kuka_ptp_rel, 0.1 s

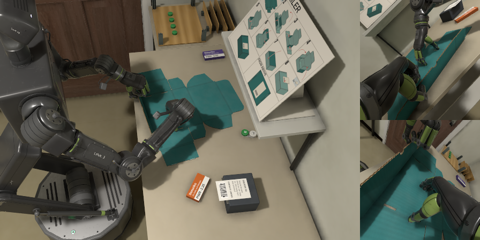R joints 39 15 -33 79 64 -84 -56, 494 -56 15, 1 1 -100, 4 100 1, 89, tips 15 -7 124, 21 99 125, 5 96 124, -12 100 122, -28 99 105. L joints 5 22 -30 132 13 -69 14, 397 62 61, 25 -15 -96, -83 47 -29, 4, tips 16 -19 106, 20 -33 79, 6 -44 74, -10 -40 66, -21 -39 60. Torso joints 396. Base. Camera 204 -891 1184, 22 56 -80, 94 -33 2

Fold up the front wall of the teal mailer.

R: PTP_REL {A1 0.04, A2 -0.03, A3 -0.01, A4 -0.13, A5 0.01, A6 0.02, A7 -0.06}
R: GRIP(87.8)
L: PTP_REL {A1 -1.40, A2 4.58, A3 2.43, A4 0.56, A5 4.85, A6 3.88, A7 -1.07}
